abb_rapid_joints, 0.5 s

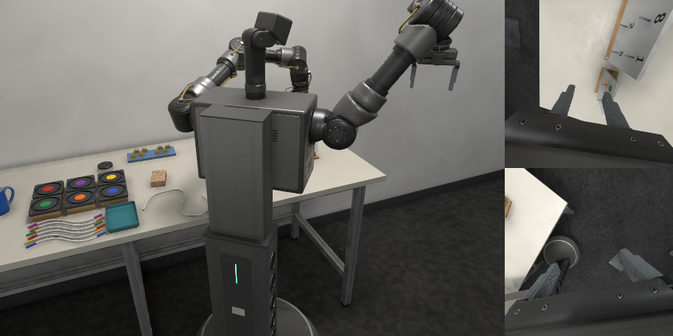R joints -3 146 6 95 -84 55 103, 365 -517 449, 0 0 -100, 0 -100 0, 110. L joints 113 -6 -109 71 -69 36 -59, 537 -50 207, -11 -14 -98, 75 64 -18, 50. Torso joints 712. Base. Camera -1034 -377 823, 83 30 -47, 33 -94 -2
T_ROB_R: MoveAbsJ [-2.9,145.8,6.3,95.1,-83.6,55.4,103.4], vmax, fine, tool0;
T_ROB_R: g_MoveTo 110.0;
T_ROB_L: MoveAbsJ [112.6,-6.5,-109.4,70.6,-69.0,36.3,-58.7], vmax, fine, tool0;
T_ROB_L: g_MoveTo 50.1;
Set_torso [712.5];
Set_base [0.0,0.0,0.0];

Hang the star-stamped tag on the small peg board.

Stop;
